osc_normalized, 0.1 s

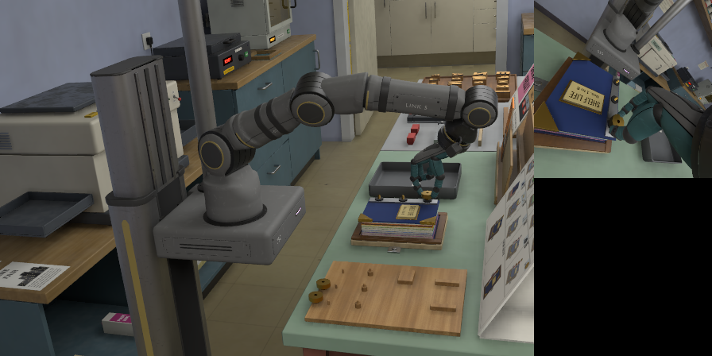R 498 -5 75, 0 0 -100, -90 44 0, 9, tips 13 24 104, 14 55 105, 5 37 53. Base. Camera 635 -1274 588, -34 88 -34, 94 32 -10

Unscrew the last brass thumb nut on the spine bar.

[0.000, 0.000, 0.000, 0.000, 0.000, 0.000, 1.00, 0.000, 0.000, 0.000, 0.000, 0.000, 0.000, 0.000, 0.000, 0.000, 0.000, 0.000, 0.000]
